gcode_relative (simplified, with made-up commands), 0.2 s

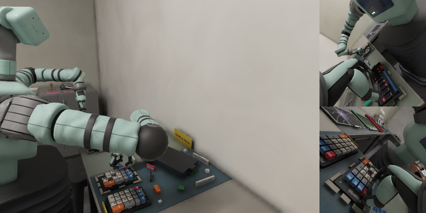R 354 -204 833, 1 -4 -100, -98 20 -2, 14, tips 15 20 91, 15 56 92, 5 37 55. L 361 198 955, 0 0 -100, 14 99 0, 17, tips 14 -19 91, 14 -60 92, 5 -37 62. Base. Camera 22 -784 1297, 64 71 -30, 75 -67 2

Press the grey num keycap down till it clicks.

T1 G91 G1 X10.4 Y-2.7 Z0.2 A-3.7 B-1.0 C0.0 S16.8
T1 M100 (middle) 0.0 -0.1 1.8
T2 G91 G1 X0.0 Y0.0 Z0.0 A0.0 B0.0 C0.0 S16.9
